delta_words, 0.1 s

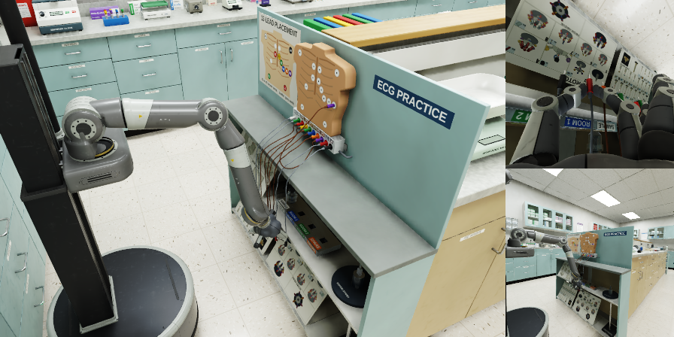R 75 1141 1168, 31 85 43, -82 1 57, 5, tips 0 -15 175, 30 112 167, 0 13 178, -30 113 167. Base. Camera 1580, -1 56 83, 100 2 0

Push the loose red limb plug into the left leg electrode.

R close 5t500528485i500492505m500457473r500492505 B500500500
